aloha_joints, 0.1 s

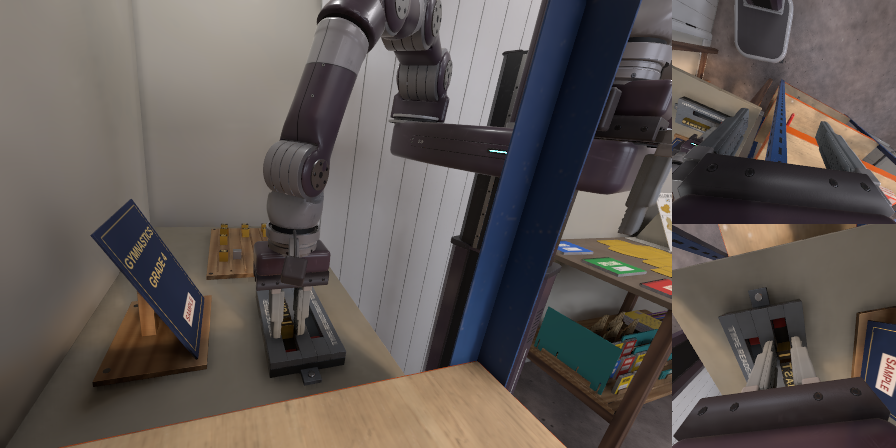R joints -22 66 20 69 0 26 130, 479 -16 888, -1 0 -100, 95 -30 -1, 23. L joints 5 4 20 142 0 13 -5, 269 209 1111, 0 0 -100, 0 100 0, 94. Torso joints 878. Base. Camera 671 307 1166, -60 -74 -30, -79 60 11
[0.092, 0.073, 0.357, 2.471, -0.004, 0.235, -0.088, 1.00, -0.392, 1.157, 0.341, 1.200, -0.002, 0.452, 2.272, 0.24, 0.878, 0.000, 0.000, 0.000]

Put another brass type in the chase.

[0.092, 0.072, 0.357, 2.472, -0.003, 0.235, -0.088, 1.00, -0.391, 1.154, 0.342, 1.202, -0.002, 0.451, 2.272, 0.34, 0.878, 0.000, 0.000, 0.000]
